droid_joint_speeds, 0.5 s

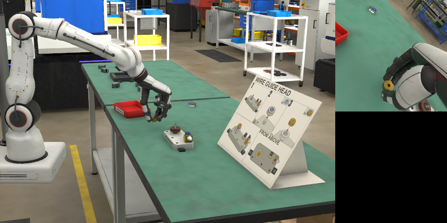R joints 2 -1 114 20 47 -67, 584 73 56, -1 0 -100, 84 54 -1, 19, tips 21 43 176, 34 84 178, 9 84 178, -14 60 79, -31 60 72. Torso joints 358. Base. Camera 636 -1826 620, 0 96 -27, 100 0 0

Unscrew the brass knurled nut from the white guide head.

[0.00, 0.05, 0.09, 0.14, -0.14, -0.09, 0.97, 0.000, 0.000, 0.000, 0.000, 0.000, 0.000, 0.000, 0.000, 0.000, 0.000, 0.000, 0.000, 0.000, 0.000, 0.000, 0.000, 0.000, 0.000, 0.000]
